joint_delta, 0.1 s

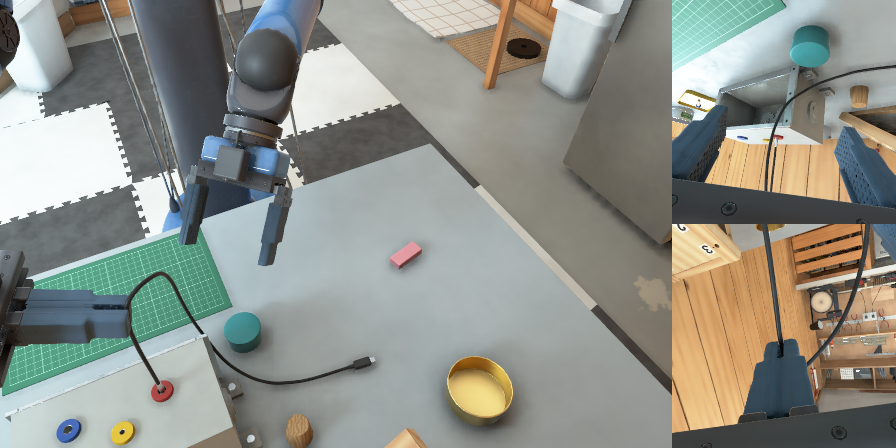R joints 37 32 56 77 -98 -94, 612 -349 257, 46 86 -22, -88 47 0, 3. L joints -42 13 82 12 -51 -16, 500 -208 140, 42 -59 -69, 81 58 0, 94. Torso joints 722. Camera 900 -333 616, -54 39 -74, 59 81 -1

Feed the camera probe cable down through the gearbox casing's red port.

R500500500500500500497
